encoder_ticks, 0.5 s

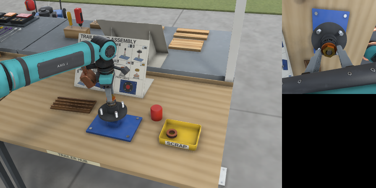R joints 21 -1 99 0 82 -132, 604 -212 178, 0 0 -100, -93 -36 0, 42. Base. Camera -200 -740 863, 73 35 -59, 39 -92 -6
2291,2031,3180,2048,2977,544,42,0,0,2048

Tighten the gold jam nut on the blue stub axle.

2291,2032,3179,2048,2978,544,0,0,0,2048
